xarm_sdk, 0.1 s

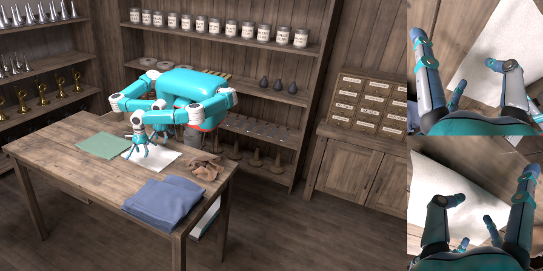R 335 -5 867, 0 0 -100, 23 97 0, 50, tips 0 -32 124, 92 0 112, 0 31 123, -96 0 108. L 503 -4 867, 0 0 -100, -22 -98 0, 50, tips 0 31 123, 92 0 112, 0 -32 123, -96 0 108. Base. Camera 1506 957 1774, -75 -43 -50, -51 86 3
right.set_servo_cartesian([335.0, -5.2, 867.1, -179.8, -0.1, 166.9])
right.set_gripper_position(337)
right.move_thumb(0.0, -31.9, 123.6)
right.move_index(92.0, 0.0, 112.2)
right.move_middle(0.0, 31.5, 123.4)
right.move_ring(-96.3, 0.0, 108.2)
left.set_servo_cartesian([503.2, -4.1, 867.5, -179.7, 0.1, -12.8])
left.set_gripper_position(337)
left.move_thumb(0.0, 31.5, 123.5)
left.move_index(92.0, 0.0, 112.2)
left.move_middle(0.0, -31.9, 123.2)
left.move_ring(-96.2, 0.0, 108.3)
base.move(0.0, 0.0, 0.0)

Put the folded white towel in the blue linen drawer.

right.set_servo_cartesian([334.9, -5.0, 852.7, -179.8, -0.1, 167.0])
right.set_gripper_position(341)
right.move_thumb(0.0, -32.0, 123.6)
right.move_index(95.1, 0.0, 109.2)
right.move_middle(0.0, 32.1, 123.4)
left.set_servo_cartesian([504.1, -4.2, 854.0, -179.7, 0.0, -12.7])
left.set_gripper_position(335)
left.move_thumb(0.0, 31.3, 123.4)
left.move_index(95.9, 0.0, 108.3)
left.move_middle(0.0, -32.0, 123.1)
left.move_ring(-95.7, 0.0, 109.0)
